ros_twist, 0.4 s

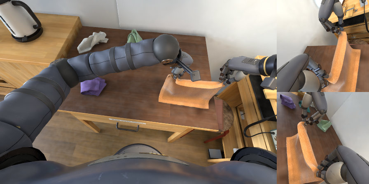R 411 -344 1000, 0 0 -100, 79 61 0, 1, tips 16 37 126, 20 53 126, 2 52 126, -12 47 122, -27 49 109. L 434 -162 1000, 0 0 -100, -61 79 0, 0, tips 13 -36 125, 21 -50 126, 5 -51 125, -12 -47 122, -27 -49 109. Base. Head 0 62. Camera 114 0 1457, 47 0 -88, 0 -100 0

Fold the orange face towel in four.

right_twist: {linear: {x: 0.069, y: -0.010, z: -0.037}, angular: {x: 0.00, y: 0.00, z: 0.00}}
right_gripper: {position: 0.000}
right_thumb: {thumb_x: 0.000, thumb_y: 0.000, thumb_z: 0.000}
right_index: {index_x: 0.000, index_y: 0.000, index_z: 0.000}
right_middle: {middle_x: 0.000, middle_y: 0.000, middle_z: 0.000}
right_ring: {ring_x: 0.000, ring_y: 0.000, ring_z: 0.000}
right_little: {little_x: 0.000, little_y: 0.000, little_z: 0.000}
left_twist: {linear: {x: 0.068, y: -0.007, z: -0.039}, angular: {x: 0.00, y: 0.00, z: 0.00}}
left_gripper: {position: 0.000}
left_thumb: {thumb_x: 0.000, thumb_y: 0.000, thumb_z: 0.000}
left_index: {index_x: 0.000, index_y: 0.000, index_z: 0.000}
left_middle: {middle_x: 0.000, middle_y: 0.000, middle_z: 0.000}
left_ring: {ring_x: 0.000, ring_y: 0.000, ring_z: 0.000}
left_little: {little_x: 0.000, little_y: 0.000, little_z: 0.000}
cmd_vel: {linear: {x: 0.000, y: 0.000}, angular: {z: 0.000}}
head: {pan: 0.00, tilt: 0.00}
